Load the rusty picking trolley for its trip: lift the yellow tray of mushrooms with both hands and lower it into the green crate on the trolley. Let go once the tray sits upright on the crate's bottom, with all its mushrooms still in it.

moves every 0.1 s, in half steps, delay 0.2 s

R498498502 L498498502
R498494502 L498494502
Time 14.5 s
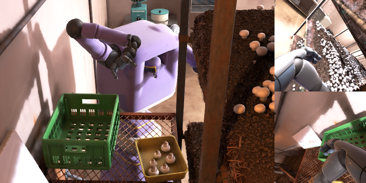C531 R484700632530517406412543480083t517489604i526592607m507592607e424666677 L644735743476512404411457517082t517511604i526408607m507408607e599785808

R496484502e503478510 L498482502e501484508
R496470504e504460516 L496468502e499468514
R496456504e504448516 L496456504e500456516
R496450502e504446516 L498448502e503450514
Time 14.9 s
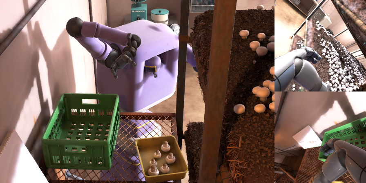C531 R484696632530517406412543480083t517489604i526592607m507592607e424662679 L644732743476512404411457517082t517511604i526408607m507408607e599782810

R498444502e504446518 L498444502e505446512
R498450502e503448512 L498450500e503450510
R498456502e505452508 L498456500e499454508
R498458500e505452508 L498458502e497456506
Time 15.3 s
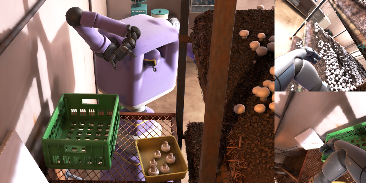C531 R483685632530517406412543480083t517489604i526592607m507592607e424651683 L644721743476512404411457517082t517511604i526408607m507408607e600770812

R498458500e505452508 L498456502e497456506
R498456502e505452506 L498456502e497454506
R498458502e504454504 L498458500e497456506
R498456500e505454506 L498456500e499456506
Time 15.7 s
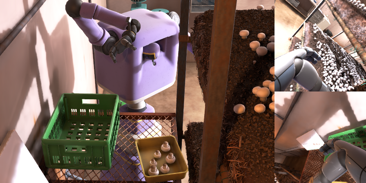C531 R483678632530517406412543480083t517489604i526592607m507592607e425643684 L644713743476512404411457517082t517511604i526408607m507408607e600763814

R498456500e505454506 L500456502e499456506
R498458502e505454506 L500458502e499456506
R498458502e507454505 L498458500e499456508
R498462500e508454503 L498462500e497458508
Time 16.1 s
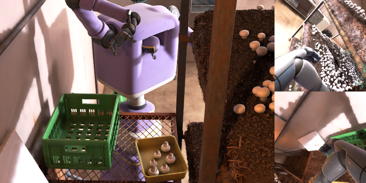C531 R484668632530517406412543480083t517489604i526592607m507592607e425630686 L644703743476512404411457517082t517511604i526408607m507408607e599751815

R498472500e510454499 L498470502e491464509
R498484500e510470499 L498484502e493478509
Le499492506
L498498500
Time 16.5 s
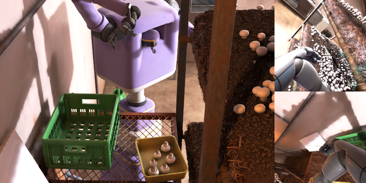C531 R484662632530517406412543480083t517489604i526592607m507592607e427622686 L644698743476512404411457517082t517511604i526408607m507408607e598744817

R498496502
hold
hold
R496498502
R490504499502504496500
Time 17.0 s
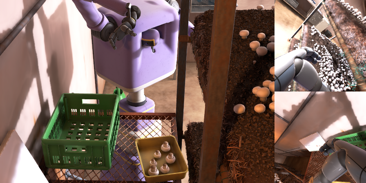C531 R484662632530517406412543480083t517489604i526592607m507592607e427622686 L644698742476512404411457517082t517511604i526408607m507408607e598744818

R479512496507508491500
R467522493511514487500
R457534490514520480500
R449548491518526476500e469534471
